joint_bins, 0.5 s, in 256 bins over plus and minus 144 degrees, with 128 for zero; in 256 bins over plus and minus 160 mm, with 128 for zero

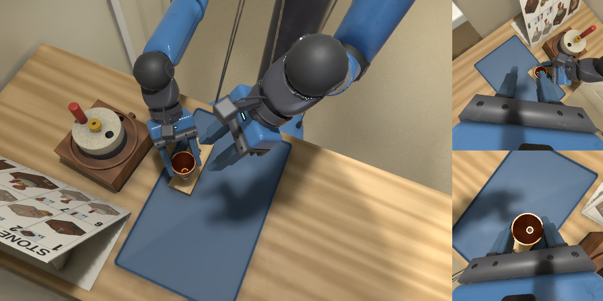R joints -20 4 96 22 -71 142, 511 29 108, 32 50 -81, 84 -54 0, 55. L joints -4 9 129 20 -106 157, 519 114 305, 46 -36 -81, -61 -79 0, 40. Torso joints 792. Base. Camera 703 234 805, -36 -19 -91, -56 82 5

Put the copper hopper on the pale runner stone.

129 128 130 128 126 129 121 128 128 128 128 128 128 108 128 128 128 128
